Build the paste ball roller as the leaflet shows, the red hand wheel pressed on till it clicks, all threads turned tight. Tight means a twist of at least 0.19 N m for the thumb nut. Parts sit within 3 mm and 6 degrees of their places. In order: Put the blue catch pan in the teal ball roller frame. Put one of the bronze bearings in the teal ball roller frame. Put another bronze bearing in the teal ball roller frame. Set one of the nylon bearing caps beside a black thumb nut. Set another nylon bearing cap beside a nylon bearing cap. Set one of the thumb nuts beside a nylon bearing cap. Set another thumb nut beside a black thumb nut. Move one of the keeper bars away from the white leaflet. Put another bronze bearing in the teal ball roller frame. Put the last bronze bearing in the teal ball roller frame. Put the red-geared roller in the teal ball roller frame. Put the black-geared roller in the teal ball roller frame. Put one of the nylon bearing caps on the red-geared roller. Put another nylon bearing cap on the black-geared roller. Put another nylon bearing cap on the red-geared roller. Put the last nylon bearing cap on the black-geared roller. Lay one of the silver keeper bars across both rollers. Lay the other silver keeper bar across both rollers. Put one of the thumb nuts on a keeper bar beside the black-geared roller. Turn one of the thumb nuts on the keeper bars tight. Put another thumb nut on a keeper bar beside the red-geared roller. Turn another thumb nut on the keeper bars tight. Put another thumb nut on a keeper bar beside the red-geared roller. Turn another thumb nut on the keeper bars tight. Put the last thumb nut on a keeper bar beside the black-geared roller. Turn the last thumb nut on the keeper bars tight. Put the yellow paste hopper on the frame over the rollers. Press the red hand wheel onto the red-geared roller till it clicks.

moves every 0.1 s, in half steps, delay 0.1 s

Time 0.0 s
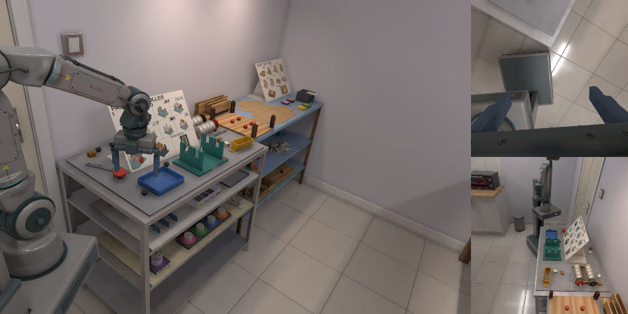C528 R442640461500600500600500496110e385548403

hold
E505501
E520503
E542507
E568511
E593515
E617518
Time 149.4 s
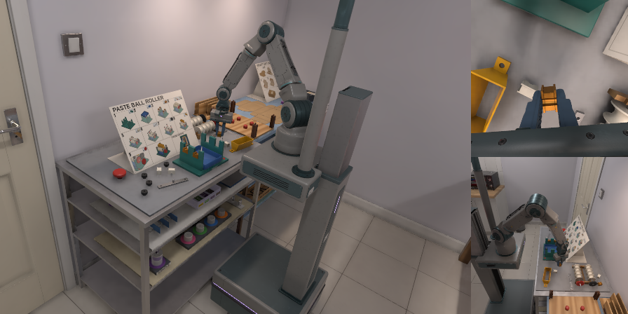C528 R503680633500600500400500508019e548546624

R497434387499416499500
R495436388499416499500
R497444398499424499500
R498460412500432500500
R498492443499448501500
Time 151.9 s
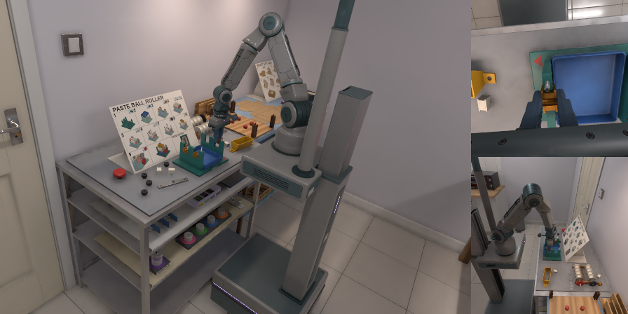C528 R502672597500600500443500418019e546539613

R500512500
R500512500
R500512500
R500510500
R500510500
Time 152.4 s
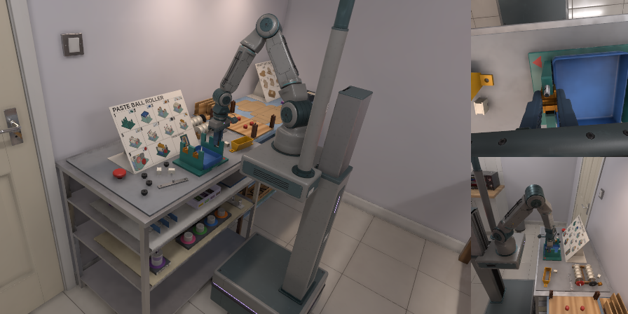C528 R502675597500600500443500418019e543540614

R500510500
R500512500
R500512500
R500508500
hold
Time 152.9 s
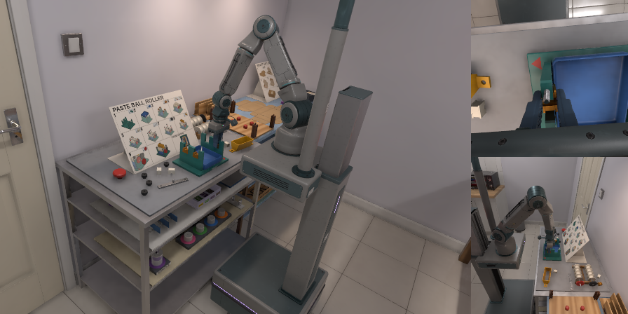C528 R502678597500600500443500418019e540542614

hold
R501502501500500500510
hold
hold
hold
R499494499
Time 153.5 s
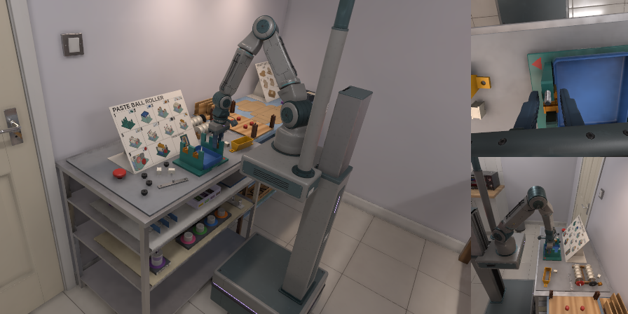C528 R502679597500600500443500418029e540542614

R500474500
R500450503500506500500
R495428511500520503500
R487424529500538503500
R472454567500560503500
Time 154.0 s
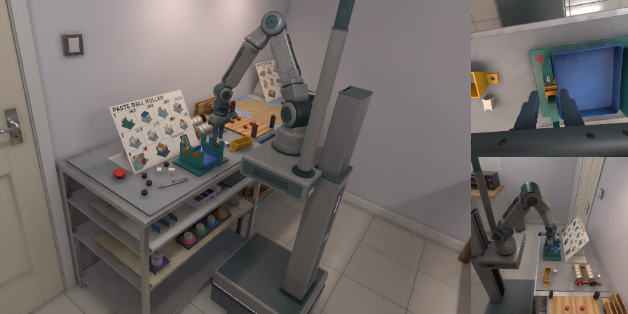C528 R501667599499600501435500424029e548537612

R460490600499578504506
R452510620499584507500
R452514623499584507500
R454512622499584507500
R453514623499584507500
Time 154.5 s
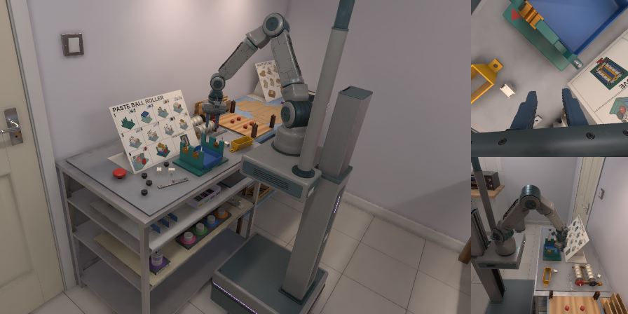C528 R490666625495600502402495483035e551539617

R452514623497584509500
R451514622497584509500
R451512622496584507500
R451512622495584509500
R452512620493584510500
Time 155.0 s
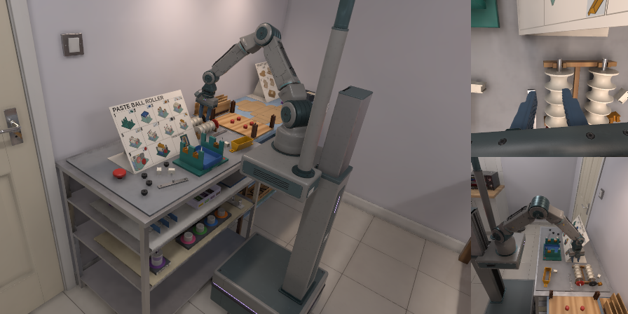C528 R478669657491599504417490555035e544550627

R454514622493582510500
R451514622493582510500
R451514622493582510500
R452516620492584512500
R455524612492582512500
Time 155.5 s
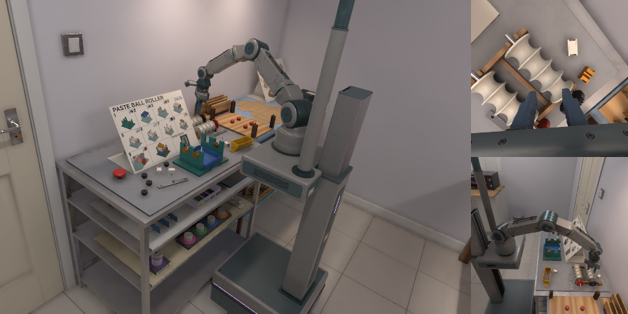C528 R466672689486599506478491597035e535569636

R463542592490576510500
R473556563490566510500
R485562533493550507500
R493554513497534506500
R497532503
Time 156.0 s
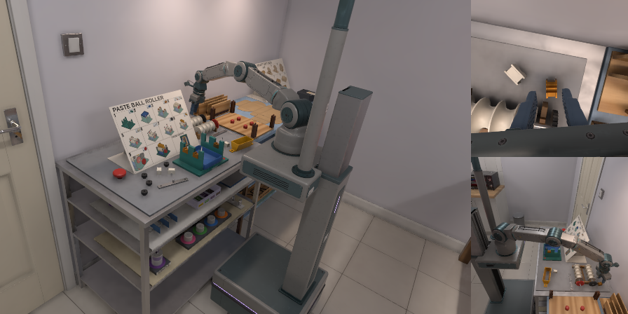C528 R458684706482598508536499593035e526596641

hold
R500500500500500500500
hold
hold
R501520501
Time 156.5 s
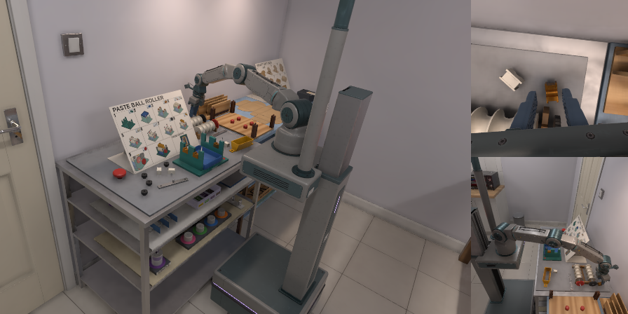C528 R458687706482598508540500592035e525599641

R502540504
R502548504
R500534503
R500516500
hold
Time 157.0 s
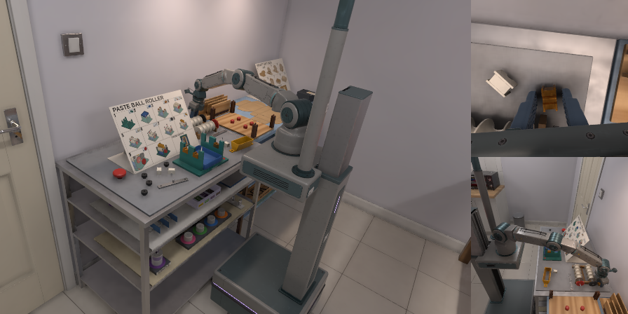C528 R458695707482598508540500592035e524606641

hold
R501500499500498500465
hold
hold
R500500500
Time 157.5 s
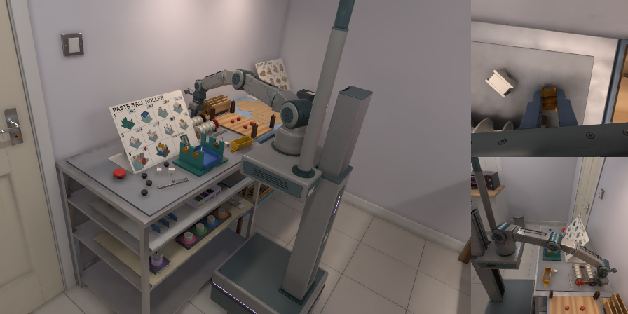C528 R458696707482598508539500592018e524606641

R500498500
R500486500
R500472500
R500462500
R500464500
R500476500
